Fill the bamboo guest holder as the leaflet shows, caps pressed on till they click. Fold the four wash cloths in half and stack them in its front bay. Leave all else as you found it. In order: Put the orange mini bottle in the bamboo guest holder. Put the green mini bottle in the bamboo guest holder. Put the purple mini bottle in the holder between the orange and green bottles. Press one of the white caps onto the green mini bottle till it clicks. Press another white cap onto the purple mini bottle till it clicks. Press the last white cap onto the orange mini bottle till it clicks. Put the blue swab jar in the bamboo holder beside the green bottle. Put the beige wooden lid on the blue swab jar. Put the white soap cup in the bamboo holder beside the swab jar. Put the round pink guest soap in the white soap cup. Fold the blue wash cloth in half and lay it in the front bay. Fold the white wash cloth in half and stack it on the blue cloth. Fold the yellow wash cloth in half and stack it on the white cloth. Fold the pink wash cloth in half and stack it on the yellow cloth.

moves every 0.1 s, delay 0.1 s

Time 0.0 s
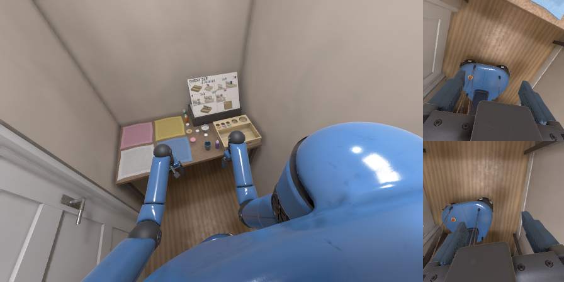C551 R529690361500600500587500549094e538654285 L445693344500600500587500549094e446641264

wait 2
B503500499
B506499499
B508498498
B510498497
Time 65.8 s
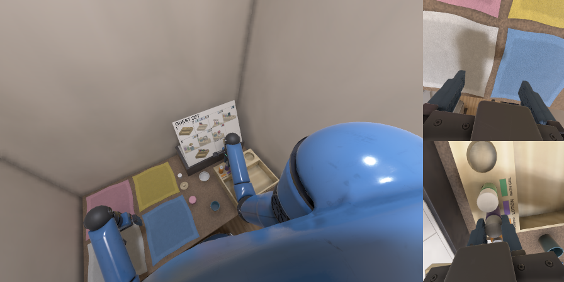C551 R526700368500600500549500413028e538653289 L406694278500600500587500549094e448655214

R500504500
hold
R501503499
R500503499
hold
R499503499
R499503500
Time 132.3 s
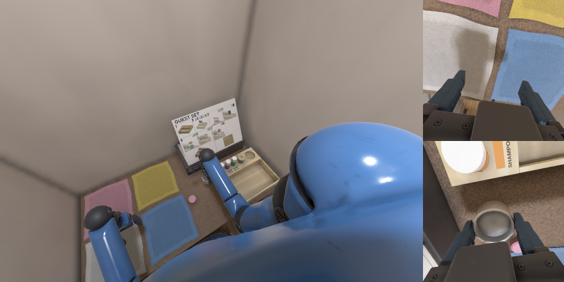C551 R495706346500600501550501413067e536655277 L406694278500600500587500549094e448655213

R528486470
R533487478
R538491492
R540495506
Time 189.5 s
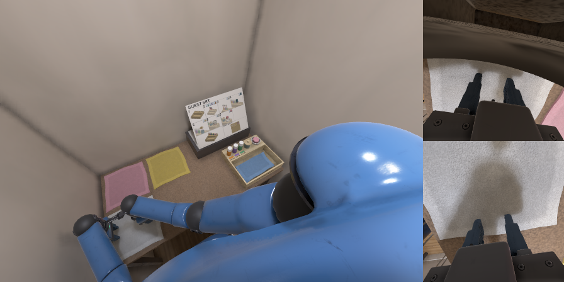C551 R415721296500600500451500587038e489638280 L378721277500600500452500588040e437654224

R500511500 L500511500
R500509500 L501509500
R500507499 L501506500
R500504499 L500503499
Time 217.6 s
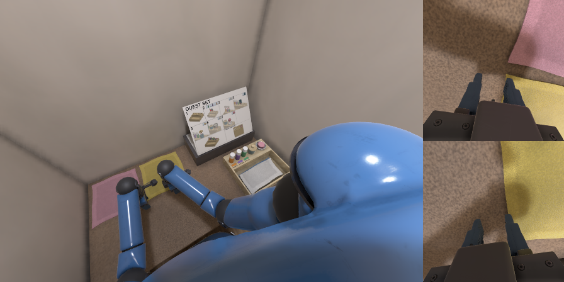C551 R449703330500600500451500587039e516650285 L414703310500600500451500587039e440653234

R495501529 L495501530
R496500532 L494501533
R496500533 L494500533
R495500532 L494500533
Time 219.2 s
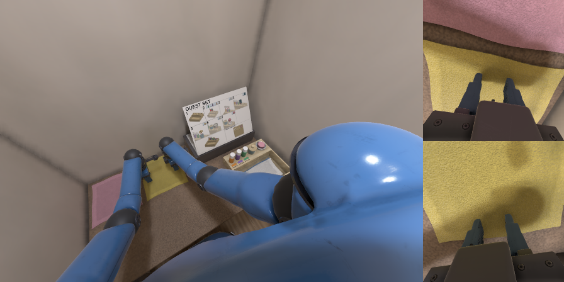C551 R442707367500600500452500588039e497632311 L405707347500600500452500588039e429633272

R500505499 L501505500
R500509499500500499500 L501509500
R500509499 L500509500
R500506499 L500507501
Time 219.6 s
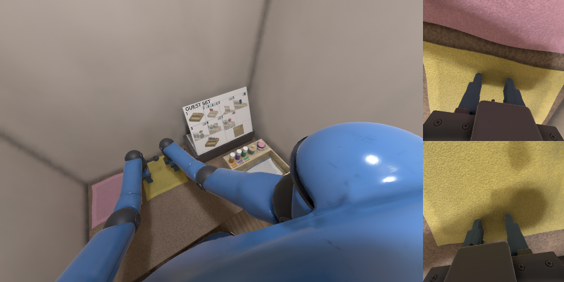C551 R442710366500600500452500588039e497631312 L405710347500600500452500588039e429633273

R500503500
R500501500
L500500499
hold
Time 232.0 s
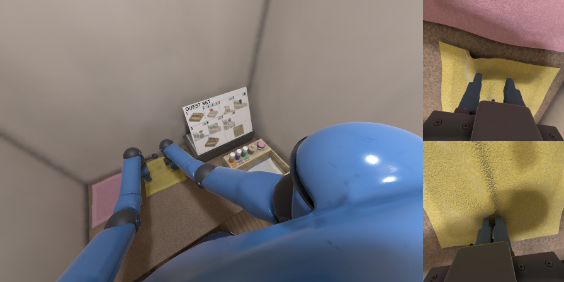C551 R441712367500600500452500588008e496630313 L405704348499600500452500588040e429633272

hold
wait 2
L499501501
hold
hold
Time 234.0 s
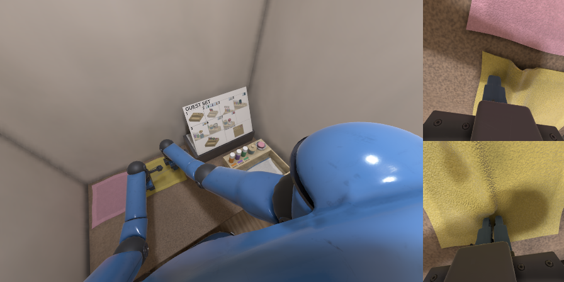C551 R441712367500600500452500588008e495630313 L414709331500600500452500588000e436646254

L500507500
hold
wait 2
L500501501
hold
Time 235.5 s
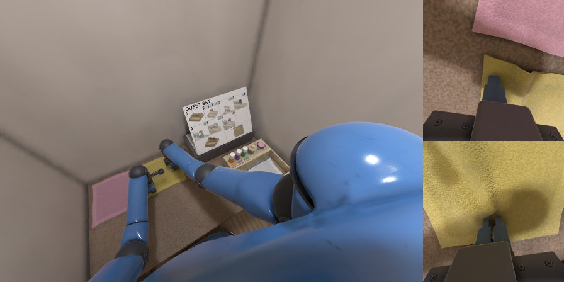C551 R441712367500600500452500588008e496630313 L416711328500600501452499588000e437648251

L503502494
L503503494
L502503495
L502502496
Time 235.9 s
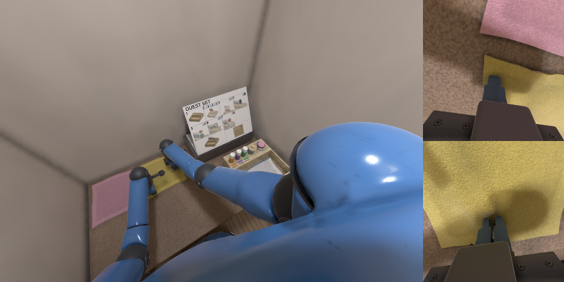C551 R441712367500600500452500588008e496630313 L417712326500600501452499588000e438649249

hold
hold
hold
L500497498
L500492499499500499510
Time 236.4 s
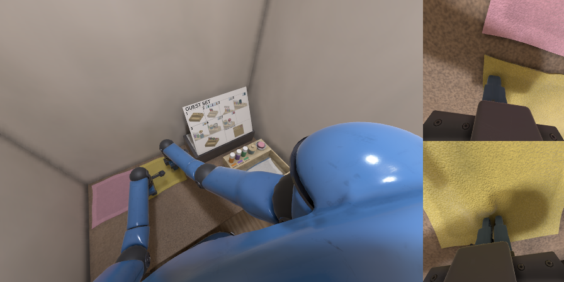C551 R441712367500600500452500588008e496630313 L417711326500600501452499588000e438649248

L497488505499500499508
L494486510499500499516
L491491516
L489497520500500500516
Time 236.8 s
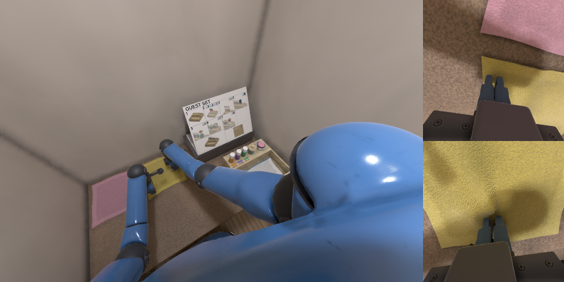C551 R441712367500600500452500588008e495630313 L416707327501600500452501588010e437648251

L488499522
L488499522500500500522
L487499522
L488500521500500500504
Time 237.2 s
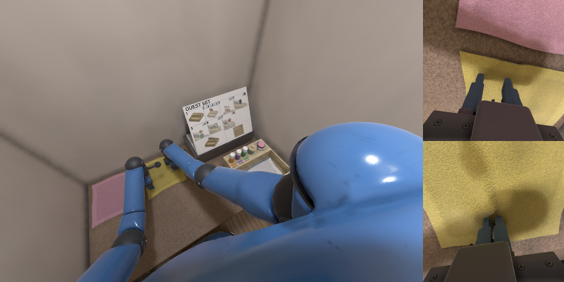C551 R441712367500600500452500588008e496630313 L411706337501600499452501588036e432641263

L489501519
L491503517
L494504513
L496504508
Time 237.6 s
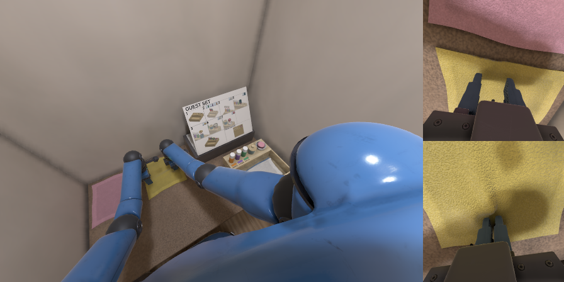C551 R441712367500600500452500588008e496630313 L406706345501600499452501588040e430636270

L497503504
hold
hold
hold
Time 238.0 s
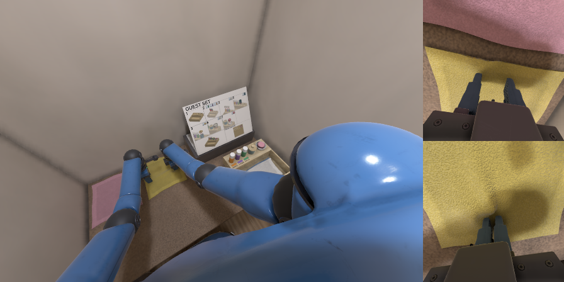C551 R441712367500600500452500588008e496630313 L405707347501600499452501588040e429633272

L500505502500500501503
L500510503
L500510502
L499507502501500500500
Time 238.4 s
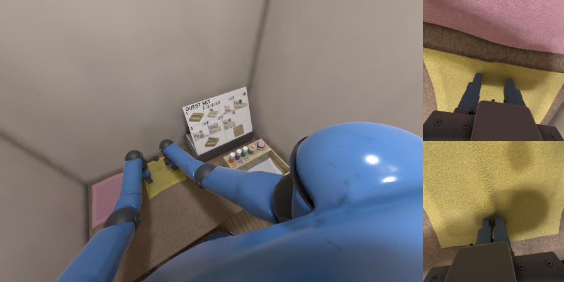C551 R441712367500600500452500588008e496630313 L405710347500600499452501588043e429633273

hold
hold
hold
L500501501
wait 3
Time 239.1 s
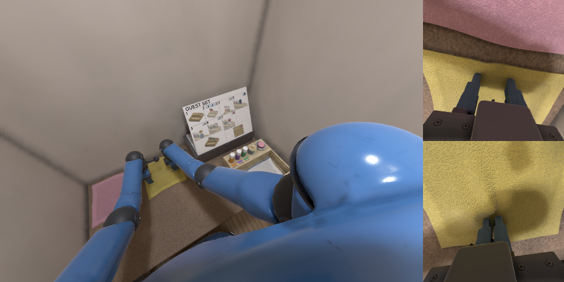C551 R441712367500600500452500588008e495630313 L405711348500600500452500588043e428632274

L500502500
L500504500
L500505501
L500506500
hold
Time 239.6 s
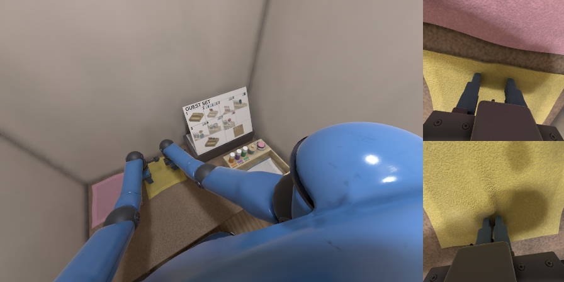C551 R441712367500600500452500588008e495630313 L405712348500600500452500588043e428632275

L500505500
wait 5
L500504500500500500496
hold
L500505500
L500505500500500500497
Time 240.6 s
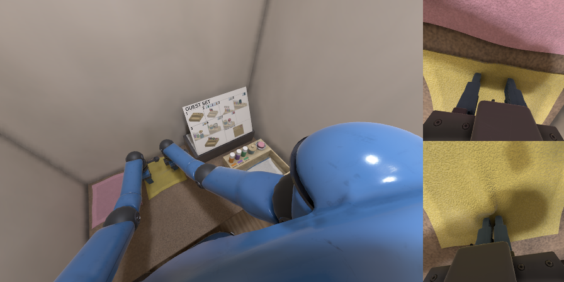C551 R441712367500600500452500588008e495630313 L405712348500600500452499588040e428632274

L500505500500500500494
hold
L500505501500500500494
hold
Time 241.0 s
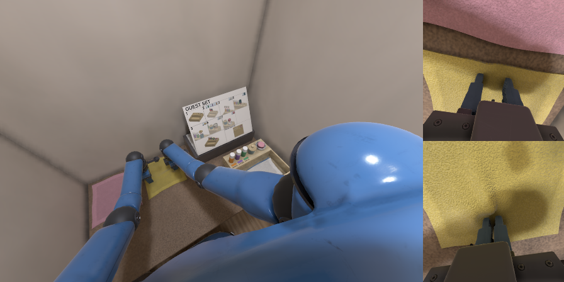C551 R441712367500600500452500588008e495630313 L405712348500600500452500588030e428632274

L500505501500500500494
hold
L500504500500500500494
hold
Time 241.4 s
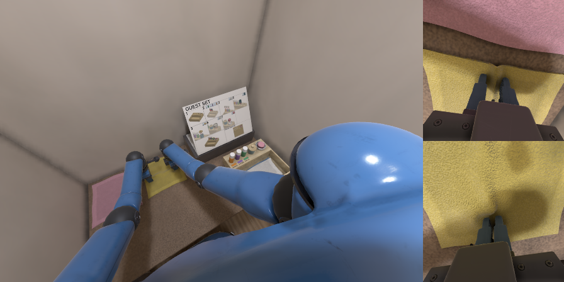C551 R441712367500600500452500588008e495630313 L405712348500600500452500588020e428632275

L500505500500500500494
hold
L500505500500500500493
L500505500500500500493
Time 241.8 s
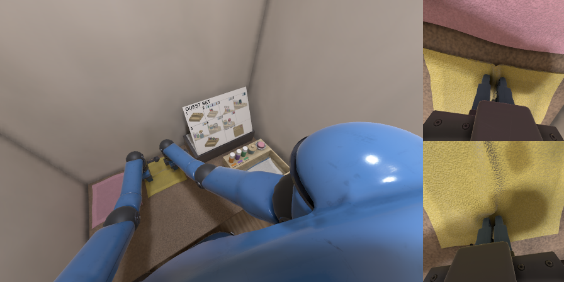C551 R441712367500600500452500588008e495630313 L405712348500600501452499588008e428632274

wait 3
L500506499
hold
L500505499
L500505499499500500500
hold
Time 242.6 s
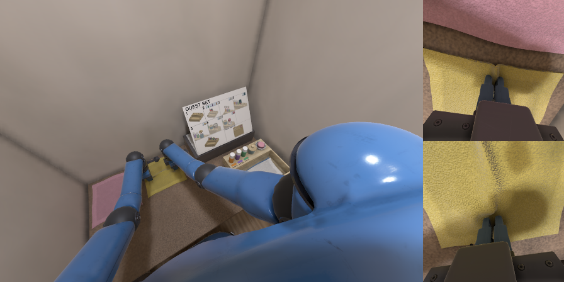C551 R441712367500600500452500588008e495630313 L405712348499600501452499588007e428632274

hold
hold
hold
L500506499
hold
L500505499
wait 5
L500506499
hold
hold
L500505499
hold
hold
hold
hold
L500506499
hold
L500505499
hold
hold
hold
hold
L500506499
hold
L500505499
hold
hold
hold
hold
L500506499
hold
hold
L500505499
hold
hold
hold
hold
L500506499
hold
hold
R500501500 L500502499
R500496500 L500497499
R500489501 L500490499
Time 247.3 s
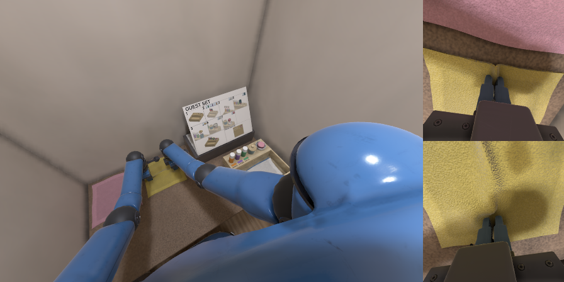C551 R441711367500600500452500588008e496630312 L405711348499600500452499588006e429632273

R500483500 L500483498
R501480499 L501480498500500500495
R501480499 L501481498
R500481500 L500481499
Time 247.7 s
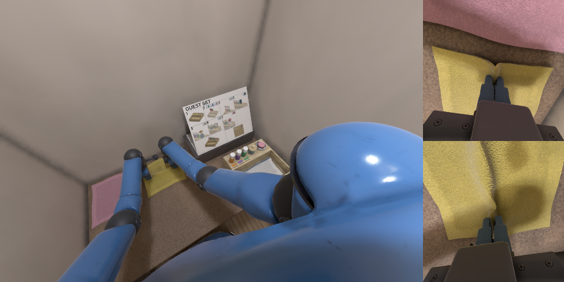C551 R442705366500600500452500588008e497632311 L405705347500600500452500588006e429634271

R500481501 L500481500
R500483501 L500483500
R500486500 L500486499
R500489500 L500489499
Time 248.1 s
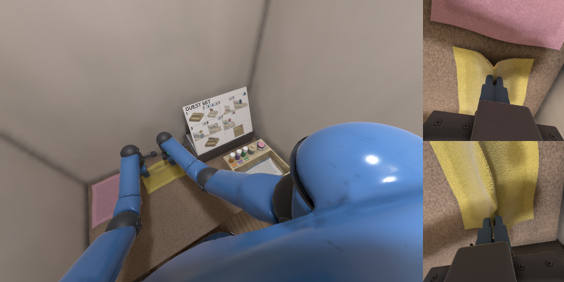C551 R442697367500600500452500588008e498633310 L406697347500600500452500588004e430635270

R500492500 L500492499500500499500
L500496500
R500499500
hold
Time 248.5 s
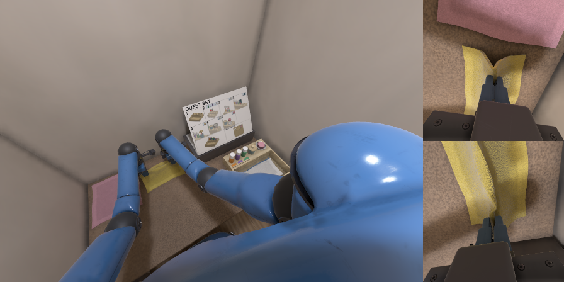C551 R442693367501600500452500588008e498633310 L405693347501600500452500588004e429635270

hold
hold
hold
L501499499
hold
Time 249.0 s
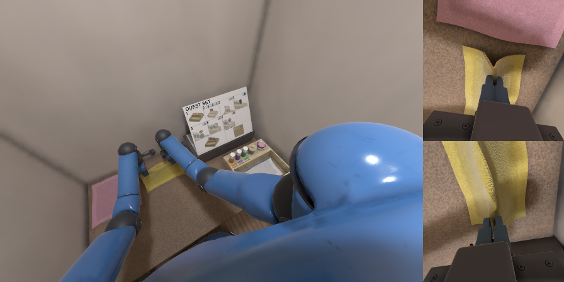C551 R442693367501600500452500588008e498633310 L405694347501600500452500588004e429635270

L500499499
hold
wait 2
R500497500 L500498500
R500491500e501491500 L500491500e500491500
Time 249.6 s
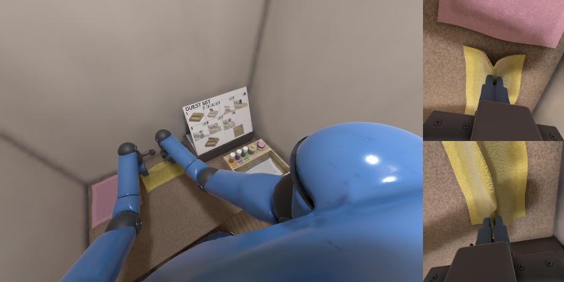C551 R442693367501600500452500588008e498633310 L406693346501600500452500588004e430635270

R500483500e501482500 L500483500e500482500
R501477499e501479500 L501477499e500478500
R501475499e501480500 L501475499e500479500
R500476499e500480500 L500476499e500480501
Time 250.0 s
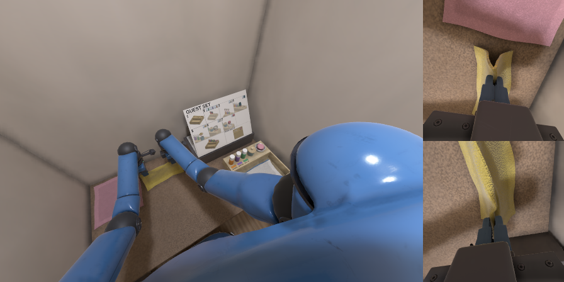C551 R442693367500600500452500588008e498633310 L406693346501600500452500588004e430635270

R500481500e500480501 L500481500e500480500
R500489500e500483501 L500490500e500483500
L500497500
hold
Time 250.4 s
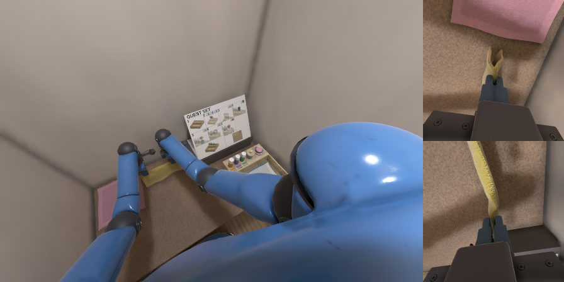C551 R442693367501600500452500588008e498633310 L406693346501600500452500588004e429635270

R500500500
R500499500500500501500
hold
hold
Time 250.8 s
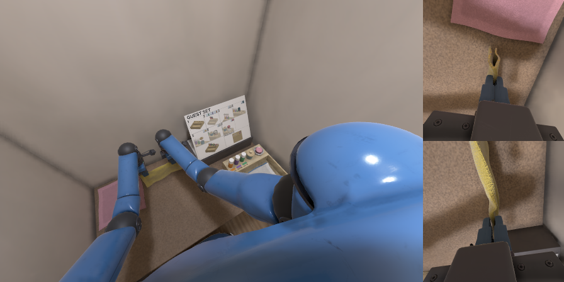C551 R442693366500600500452500588008e498633310 L406693346501600500452500588004e430635270

hold
hold
hold
R502500494 L502499493
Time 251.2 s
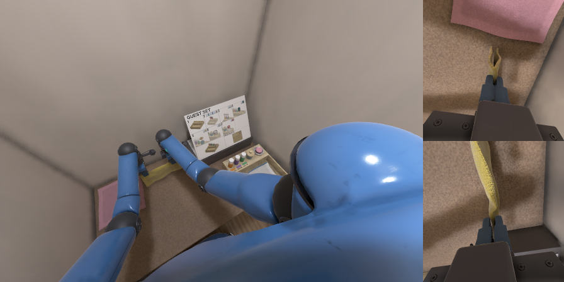C551 R442693367500600500452500588008e498633310 L406693346501600500452500588004e430635270

R504500486 L504499485
R507499476 L507500476
R510498469 L509499469
R511499466 L510499466
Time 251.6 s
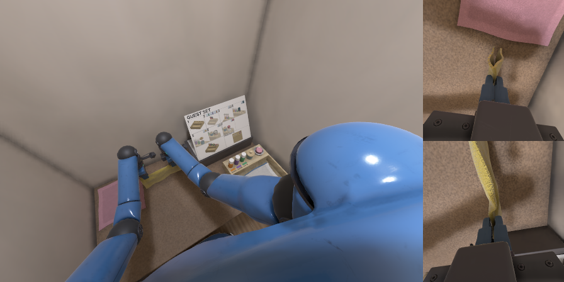C551 R444693359500600500452500588008e503640302 L408693338501600500452500588004e433642260

R510500466 L510499467
R510500467 L509500467
R509500468 L509500468
R509500468 L509500467
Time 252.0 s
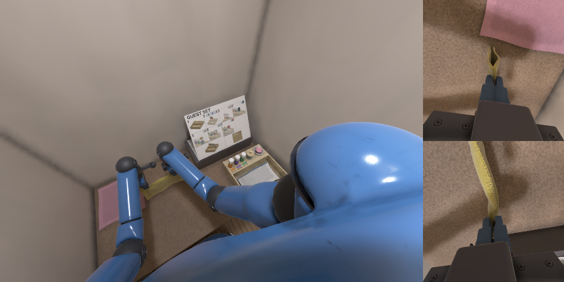C551 R448693344500600500452500588008e510647293 L412693324500600500452500588004e437649247

R510500467 L510500467499500501500
R510500466 L510500467
R510500466 L510499467
R510500467 L509499467
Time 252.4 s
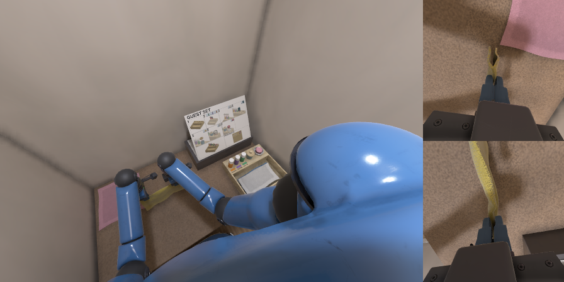C551 R452693329500600500452500588008e518651284 L417693309500600500452500588004e441653233

R510500468 L509500467
R510500467 L509500467
R510500467 L509500467
R509500467 L510500468
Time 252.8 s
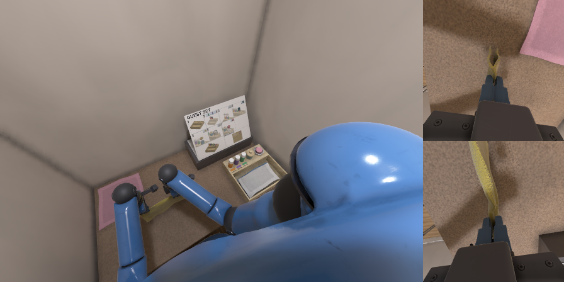C551 R456693316500600500452500588008e524653278 L420693296500600500452500588004e444655223

R509499467 L510500468
R509499471 L508500471
R508500475 L507500475
R506501481 L505500481
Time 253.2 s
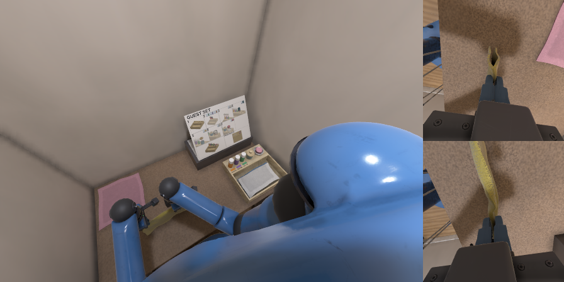C551 R460693302500600500452500588008e532655272 L424693282500600500452500588004e449655209

R504500488 L503500488
R502500494 L502500494
hold
hold
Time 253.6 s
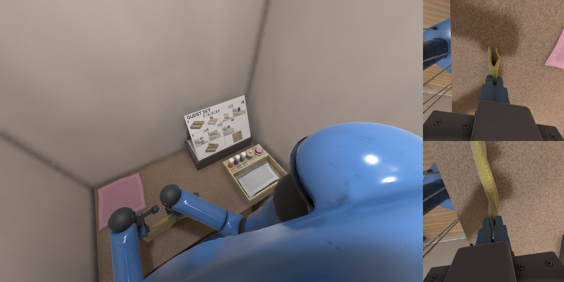C551 R462693296500600500452500588008e535655270 L426693276500600500452500588004e451654203

hold
hold
hold
hold
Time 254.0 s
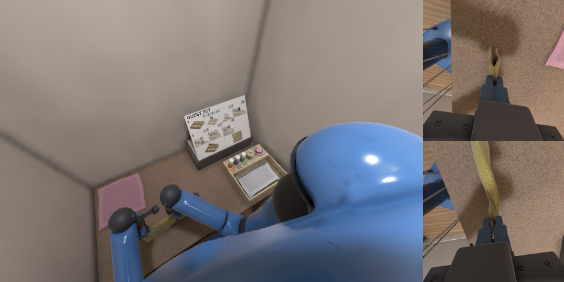C551 R462693296500600500452500588008e535655270 L426693276500600500452500588004e451654203

hold
hold
hold
B498497500
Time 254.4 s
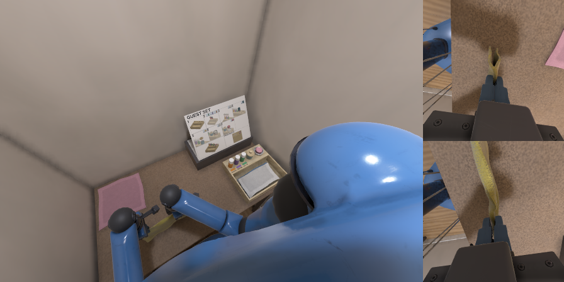C551 R462693296500600500452500588008e535655270 L426693276500600500452500588004e451654203

B496491500
B493485500
B490480500
L503498500 B487474499
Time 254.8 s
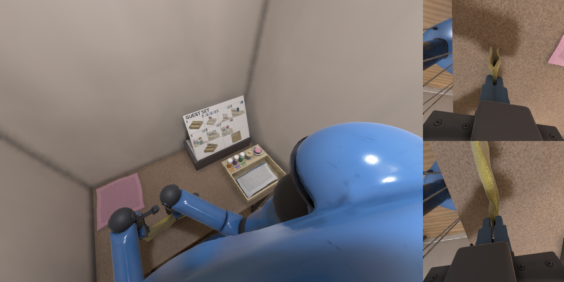C551 R463693296500600500452500588008e537655271 L427693276500600500452500588004e452654203

B485469499
B483465500
B481462500
B479459499
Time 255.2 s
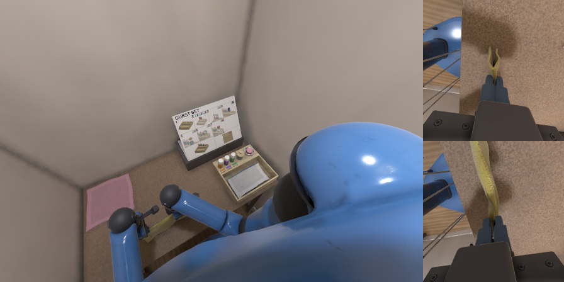C551 R462693296500600500452500588008e538655270 L426693276500600500452500588004e454654203

B478457499
B478456499
B478455499
B478455499
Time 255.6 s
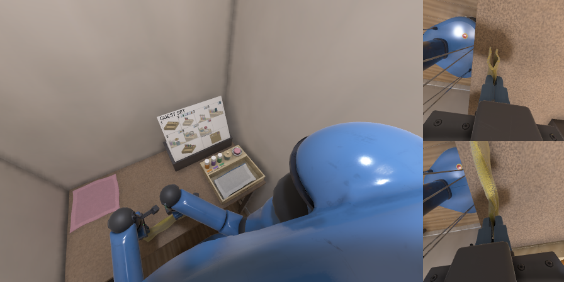C551 R462693296500600500452500588008e535655270 L426693276500600500452500588004e451654203

B478456499
B480459499
B481462500
B482465500
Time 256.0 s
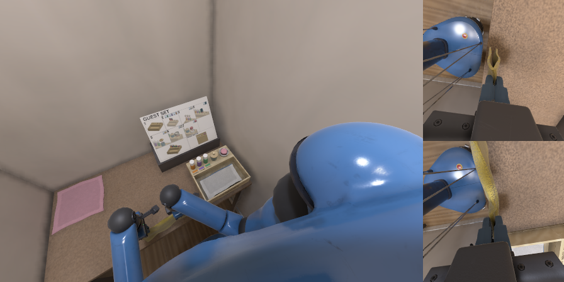C551 R462693296500600500452500588008e537655270 L426693276499600500452500588004e452654203

B484469499
B487474499
B490479500
B493484500
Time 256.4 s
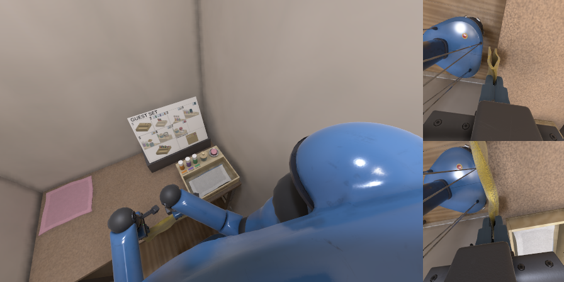C551 R462693296499600500452500588008e534655270 L426693276499600500452500588004e450654203

B495490500
hold
hold
hold
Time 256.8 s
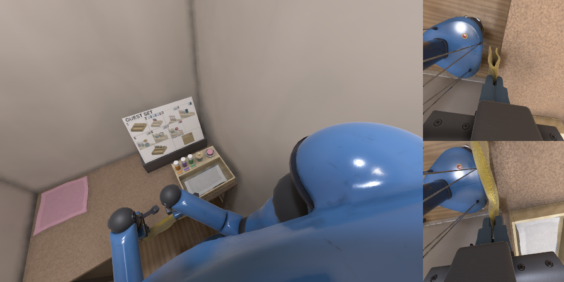C551 R462693296499600500452500588008e534655270 L426693276499600500452500588004e450654203

hold
hold
hold
hold
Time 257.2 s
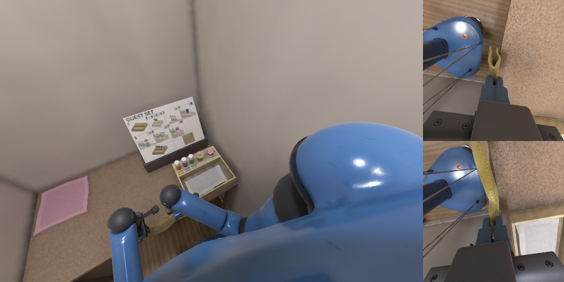C551 R462693296500600500452500588008e536655270 L426693276500600500452500588004e451654203

hold
hold
hold
hold
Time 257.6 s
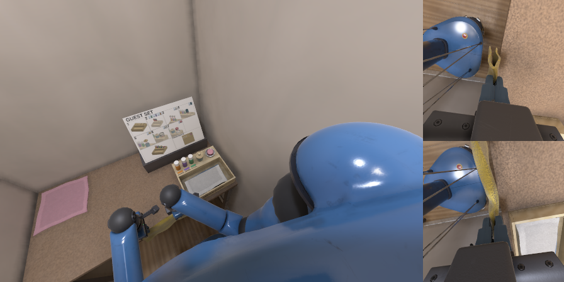C551 R462693296500600500452500588008e535655270 L426693276500600500452500588004e451654203

hold
hold
R506500503 L506500503
R511500507 L512500506
